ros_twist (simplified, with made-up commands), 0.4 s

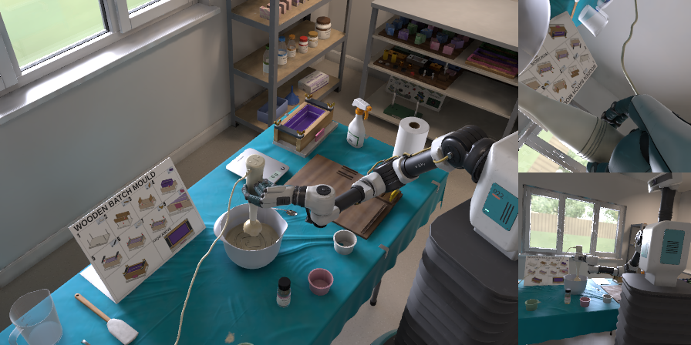R 460 -564 323, 15 -99 1, 99 15 -2, 43, tips 16 17 124, 24 75 125, 6 74 125, -10 42 56, -22 42 51. Base. Camera 1081 429 1434, -40 -62 -67, -84 54 0

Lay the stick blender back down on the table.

twist: {linear: {x: 0.001, y: 0.000, z: 0.016}, angular: {x: 0.00, y: 0.01, z: -0.08}}
gripper: {position: 0.028}
thumb: {thumb_x: 0.000, thumb_y: 0.000, thumb_z: 0.000}
index: {index_x: 0.000, index_y: 0.000, index_z: 0.000}
middle: {middle_x: 0.000, middle_y: 0.000, middle_z: 0.000}
ring: {ring_x: 0.000, ring_y: 0.000, ring_z: 0.000}
little: {little_x: 0.000, little_y: 0.000, little_z: 0.000}
cmd_vel: {linear: {x: 0.000, y: 0.000}, angular: {z: 0.000}}
